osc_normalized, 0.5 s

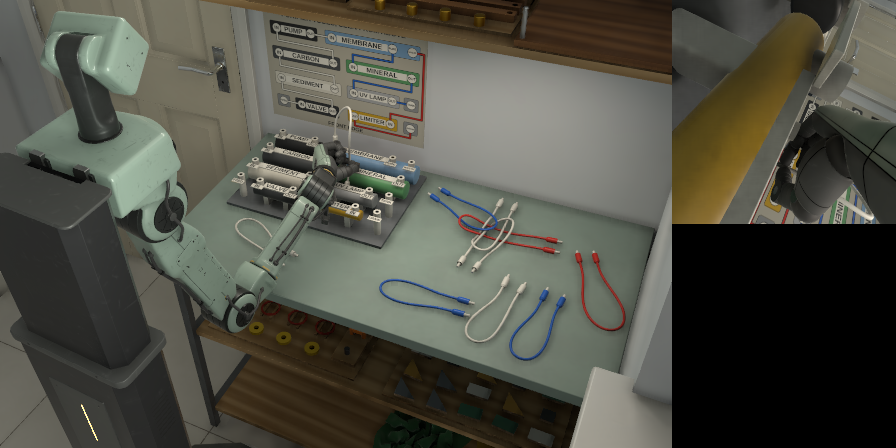R 788 -28 97, 90 -36 -24, 37 93 -1, 0, tips 22 44 130, 25 66 132, 8 52 89, -13 49 80. Base. Camera -627 -809 1249, 65 39 -65, 48 -88 -4

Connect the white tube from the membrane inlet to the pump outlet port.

[0.004, -0.003, 0.105, 0.000, 0.000, 0.000, 0.99, 0.026, 0.146, -0.102, 0.030, -0.131, -0.108, 0.001, 0.002, -0.027, 0.000, -0.004, -0.027, 0.000, 0.000, 0.000]
